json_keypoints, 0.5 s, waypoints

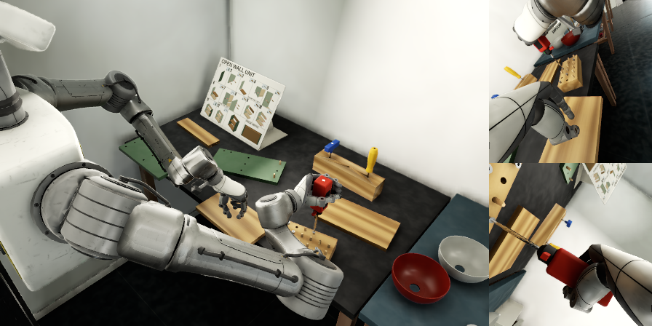R 743 -273 971, 70 -71 -9, 71 70 1, 0, tips 17 39 129, 24 58 133, 6 49 130, -11 54 128. L 562 -15 822, 0 0 -100, -64 77 0, 5, tips 16 -35 134, 17 -66 135, 7 -47 80, -11 -43 71. Base. Camera -51 -673 1736, 56 56 -61, 71 -71 0
{"right": {"points": [658.9, -187.4, 981.2, 735.5, -279.7, 970.5, 749.8, -265.8, 970.8], "thumb": [17.1, 38.8, 129.3], "index": [24.1, 58.0, 132.5], "middle": [5.6, 48.9, 130.0], "ring": [-11.3, 53.6, 128.5]}, "left": {"points": [562.5, -14.6, 941.6, 554.1, -5.0, 821.6, 569.9, -24.2, 821.5], "thumb": [16.1, -35.3, 134.1], "index": [17.0, -66.3, 135.2], "middle": [7.1, -46.5, 79.7], "ring": [-10.6, -43.4, 71.1]}, "base": [0.0, 0.0, 0.000]}

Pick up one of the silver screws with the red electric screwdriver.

{"right": {"points": [659.0, -190.1, 981.0, 735.5, -282.5, 970.4, 749.8, -268.6, 970.8], "thumb": [7.1, 58.8, 123.3], "index": [22.2, 47.0, 128.3], "middle": [5.6, 49.0, 130.1], "ring": [-11.3, 51.1, 127.6]}, "left": {"points": [561.0, -15.2, 941.8, 553.9, -5.3, 821.8, 569.8, -24.7, 821.9], "thumb": [16.2, -35.4, 134.1], "index": [16.7, -66.3, 135.0], "middle": [6.3, -46.7, 79.0], "ring": [-10.6, -43.7, 70.7]}, "base": [0.1, -0.1, 0.000]}
